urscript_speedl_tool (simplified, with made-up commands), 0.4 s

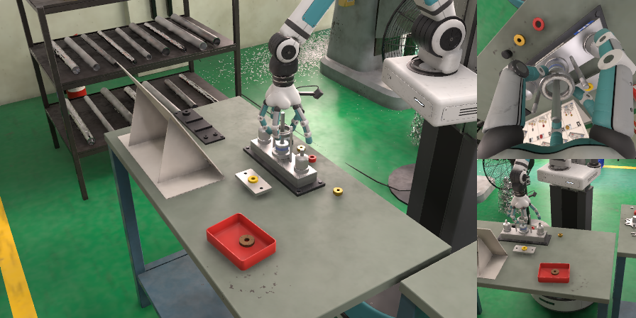R 107 726 1296, 0 100 0, -86 0 -51, 54, tips 0 -35 146, 89 -29 145, 21 29 146, -20 28 146, -89 -29 145. Base. Camera 857, -2 54 84, 100 3 0

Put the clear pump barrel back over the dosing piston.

speedl(in_tool([0.001, -0.001, 0.005, 0.00, 0.00, 0.00]), a=5)
rq_move(191)
set_thumb([0.000, 0.000, 0.000])
set_index([0.000, 0.000, 0.000])
set_middle([0.000, 0.000, 0.000])
set_ring([0.000, 0.000, 0.000])
set_little([0.000, 0.000, 0.000])
set_base([0.000, 0.000, 0.000])
